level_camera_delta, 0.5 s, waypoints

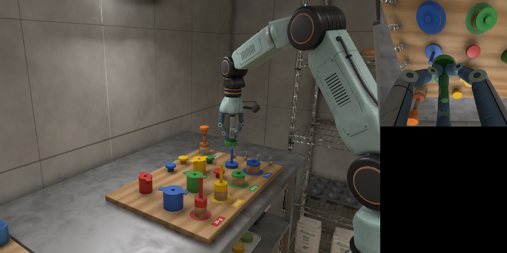R 152 323 1051, 0 100 1, -90 0 -44, 5, tips 0 -9 146, 10 5 146, -9 5 146. Base. Camera 477, 0 26 97, 100 0 0

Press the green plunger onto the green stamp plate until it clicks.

R510528393499500500495t500507496i489494494m510495494 B500500500
